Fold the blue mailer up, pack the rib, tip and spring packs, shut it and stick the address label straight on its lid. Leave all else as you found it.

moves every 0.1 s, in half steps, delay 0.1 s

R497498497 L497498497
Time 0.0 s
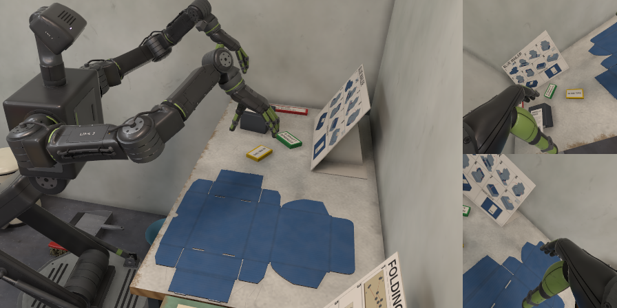C531 R521646526501600500600499492096t515488623i521606624m504606625r487607622l472604602e451626471 L501638622499600500400499507096t515512623i521394624m504394625r487393622l472396602e432634664

R497492497 L497492497
R499480499e501484501 L499480499e500484500
R497464500e501466501 L497464500e499466501
R497452500e501454501 L497450497e500454500
R497446497e500450503 L497444497e503450497
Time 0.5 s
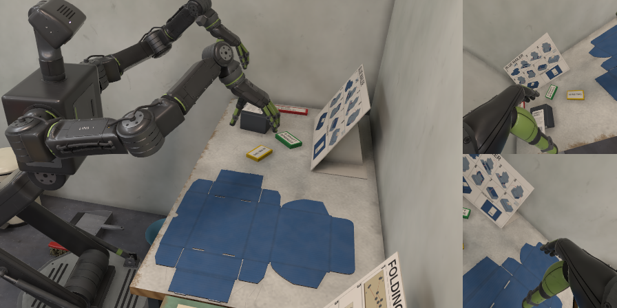C531 R521641526501600500600499492096t515488623i521606624m504606625r487607622l472604602e451622471 L501633622499600500400499507096t515512623i521394624m504394625r487393622l472396602e432630664

R497442497e498448504 L497440497e504450496
R497450497e500454503 L497450497e503456497
R497458500e501460501 L497458497e500460500
R497460500e501460501 L499460499e499460501
R497468500e501466499 L497468500e496464504
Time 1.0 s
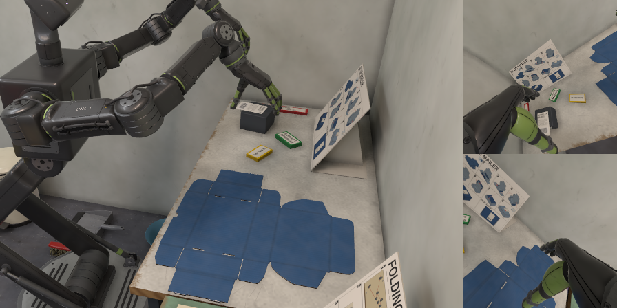C531 R521628526501600500600499492096t515488623i521606624m504606625r487607622l472604602e451610471 L501619622499600500400499507096t515512623i521394624m504394625r487393622l472396602e432618664

R497482497 L496482498
hold
hold
hold
hold
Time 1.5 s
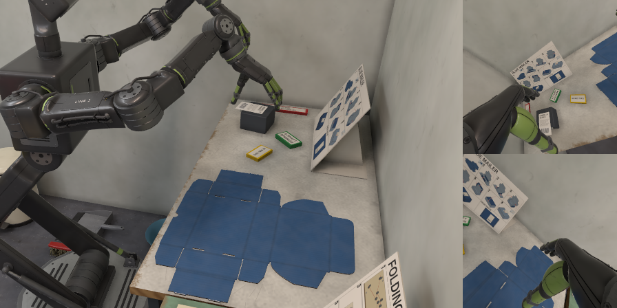C531 R521625526501600500600499492096t515488623i521606624m504606625r487607622l472604602e451605471 L501617622499600500400499507096t515512623i521394624m504394625r487393622l472396602e432613664

hold
B501507492
B503519479
L500500503 B506532463
B509541452
B510546447
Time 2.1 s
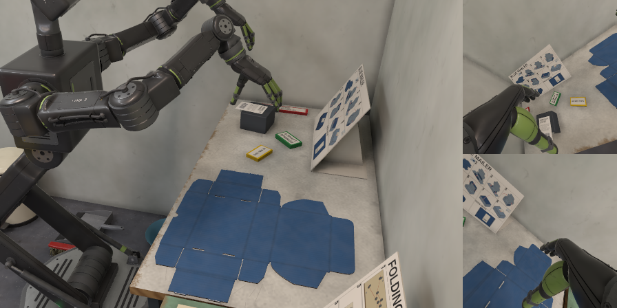C531 R521625523501600501599499486096t515488623i521606624m504606625r487607622l472604602e449605474 L506616620499600500401499513096t515512623i521394624m504394625r487393622l472396602e440613668

B510546449
B508539456
B506528468
B503514483
hold
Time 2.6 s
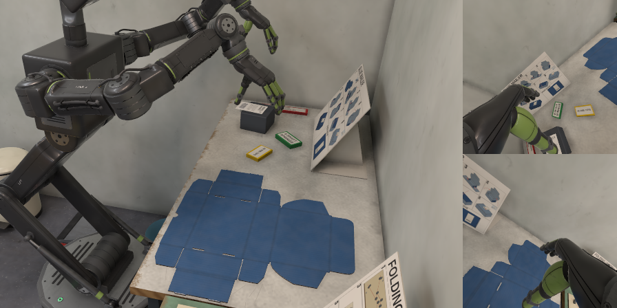C531 R523625521500600500595499470096t515488623i521606624m504606625r487607622l472604602e442605482 L525617619499600500404499529096t515512623i521394624m504394625r487393622l472396602e467613675

hold
hold
hold
hold
hold
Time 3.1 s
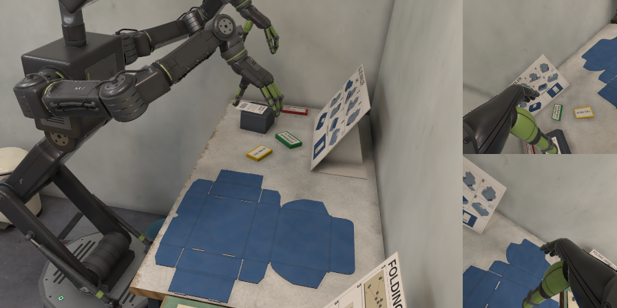C531 R522625519501600500595499469096t515488623i521606624m504606625r487607622l472604602e442605482 L525616617499600500405499530096t515512623i521394624m504394625r487393622l472396602e468613675

hold
hold
hold
hold
R499498501
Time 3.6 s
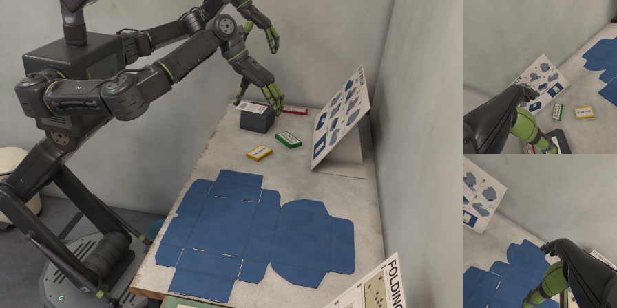C531 R523625519501600500595499469096t515488623i521606624m504606625r487607622l472604602e442605482 L525617617499600500405499530096t515512623i521394624m504394625r487393622l472396602e468613675

R498502507506500500500
R499504514513498499500
R500508521520498498500e503508497
R501510531527498500500e497510494
R502512541535498500500e502516496
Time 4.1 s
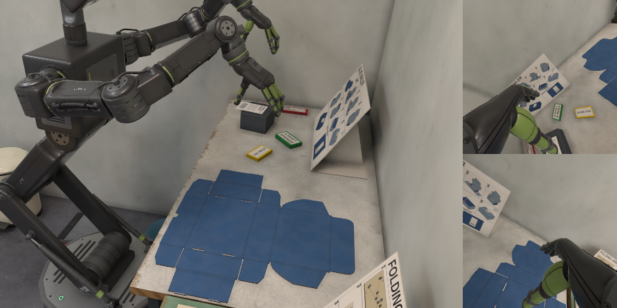C531 R523626523501600508595502470096t515488623i521606624m504606625r487607622l472604602e442606482 L525617618499600500405499530096t515512623i521394624m504394625r487393622l472396602e468613675

R502512550544498501500e502522493
R500504557552500501500e499524490
R497498562562502503500e496526487
R497490565569504505500e495528486
R497476565576506510500e498534489
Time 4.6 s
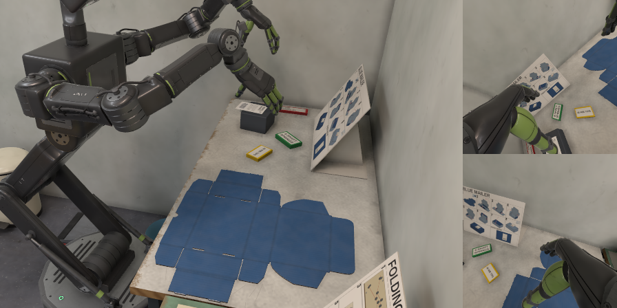C531 R524628539499587549595516474096t515488623i521606624m504606625r487607622l472604602e442612480 L525617618499600500405499530096t515512623i521394624m504394625r487393622l472396602e468613675

R497462559584510513500e495540486
R500448548591514518500e495542486
R504434531596516524500e492542485
R509422510605518530500e492544485
R517420482610522536500e487550482
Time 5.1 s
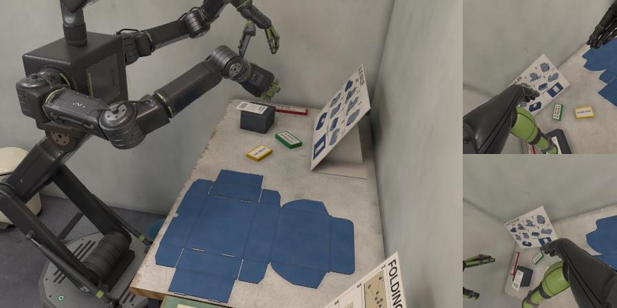C531 R525615555499526597589544489096t515488623i521606624m504606625r487607622l472604602e440621476 L525616617499600500405499530096t515512623i521394624m504394625r487393622l472396602e468613675

R528420453613524541500e485548484
R538428423617526546500e482550483
R547448393618526550500e482552486
R551472365622526555500e478552485
R555504343624528558500e475550485
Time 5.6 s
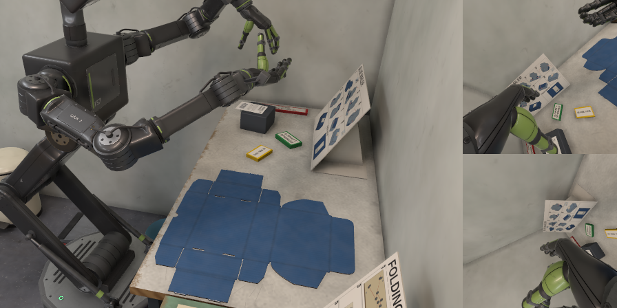C531 R535593539530435569568566533096t515488623i521606624m504606625r487607622l472604602e436634471 L525617618499600500405499530096t515512623i521394624m504394625r487393622l472396602e468613675

R553544331624528560500
R544582328623530562500
R532618332623530562500
R515650346620532562500e474546492
R496678367618534563500
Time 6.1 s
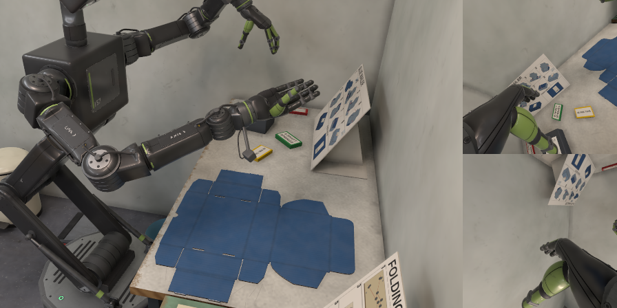C531 R550609491576442470555531578096t515488623i521606624m504606625r487607622l472604602e429646467 L525617617499600500405499530096t515512623i521394624m504394625r487393622l472396602e468613675

R473694395614536564500
R450698421609538564500
R431686438600540561500
R422648428581546557500
R422592401557548551500e486506494
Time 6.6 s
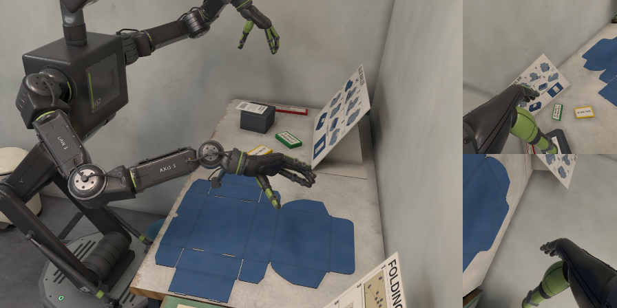C531 R540664463560544434577490563096t515488623i521606624m504606625r487607622l472604602e420657464 L525617617499600500405499530096t515512623i521394624m504394625r487393622l472396602e468613675

R421546383540544545500e496498496
R419528390532536541500e500496497
R417524408532528539500e501494499
R419524433532522536500e501494499
R420520453534516532500e501494499
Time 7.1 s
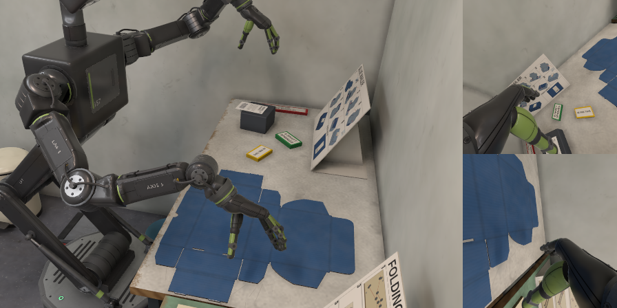C531 R517682438510585448595507529096t515488623i521606624m504606625r487607622l472604602e417657462 L525617617499600500405499530096t515512623i521394624m504394625r487393622l472396602e468613675

R428518471533510527500e501496499
R434514484533506524500e501494499
R441512491530504521500e500496500
R451506496526502517500e501496501
R459504502522500512500e501496499
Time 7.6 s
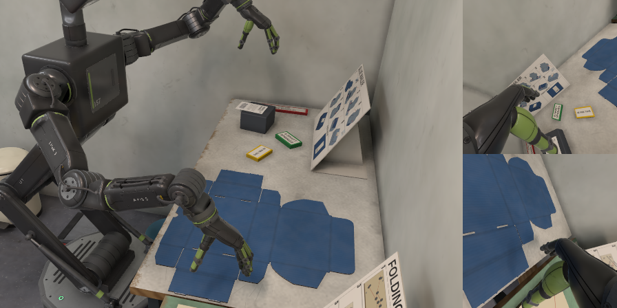C531 R497688431483596476594523525096t515488623i521606624m504606625r487607622l472604602e417657461 L525617617499600500405499530096t515512623i521394624m504394625r487393622l472396602e468613675

R467502503519500510500e501496499
R474500501514500506500e501496499
R483498502510498505500e504496502
R491498502
hold
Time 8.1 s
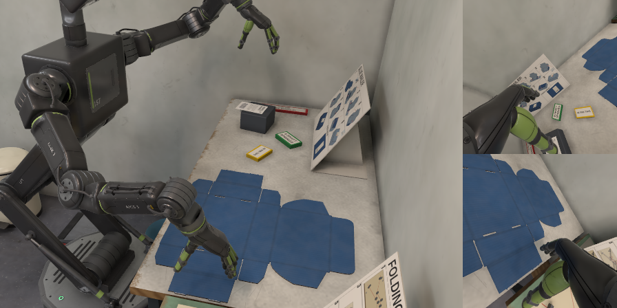C531 R489689433476597491592526530096t515488623i521606624m504606625r487607622l472604602e417656461 L525616617499600500405499530096t515512623i521394624m504394625r487393622l472396602e468613675

hold
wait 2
R497496500
R496496501
hold
hold
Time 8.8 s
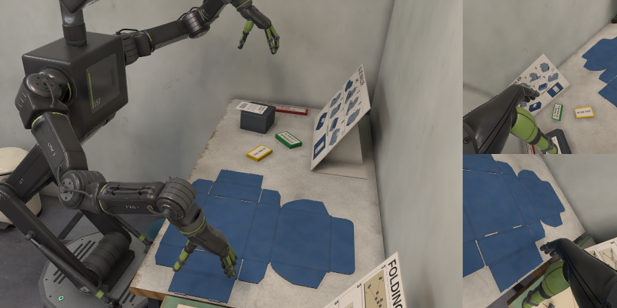C531 R489689433475597492592526530096t515488623i521606624m504606625r487607622l472604602e417656461 L525617617499600500405499530096t515512623i521394624m504394625r487393622l472396602e468613675

hold
Rt503502501i500502499
Rt530521502i501510496m500507499r500502499
Rt556551491i503526485m500518496r499512496l498503498
Rt556578471i505533477m500531489r497520491l494509493
Rt521589454i505528477m500537480r496532480l490515487
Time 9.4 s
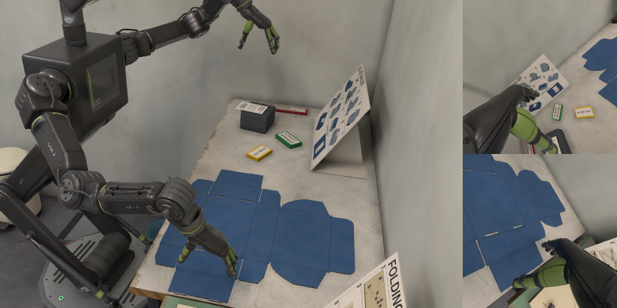C531 R488689433475597492592526530087t559519622i523622617m504619623r487614619l471605602e417656461 L525617617499600500405499530096t515512623i521394624m504394625r487393622l472396602e468613675

Rt489569460i503518483m500524485r496524482l490517483
Ri501508491m501512490l493511488
Rt484515492m501506494r499506493
Rt491505498i500501499l499504495
Ri500501499m500503497l499503497 L499500499
